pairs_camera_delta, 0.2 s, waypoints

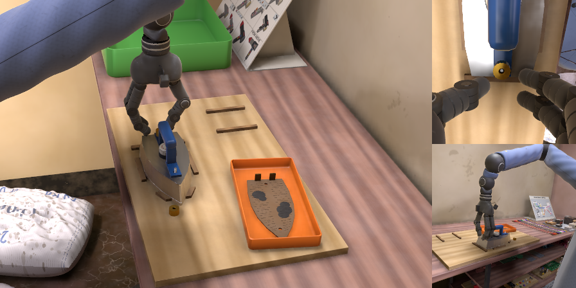R -134 -49 1458, -4 84 54, -97 10 -22, 34, tips 0 -29 177, 15 27 178, -15 28 178. Base. Camera 830, 3 -84 -53

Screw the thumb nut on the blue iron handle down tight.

position x=-6 y=+4 z=-8 rotation rx=+0.3 ry=+0.2 rz=-0.2 grip=-1 thumb thumb_x=+0 thumb_y=-1 thumb_z=+0 index index_x=+0 index_y=+0 index_z=+0 middle middle_x=+0 middle_y=+0 middle_z=+0 | base forward=+0 left=+0 turn_left=+0.0
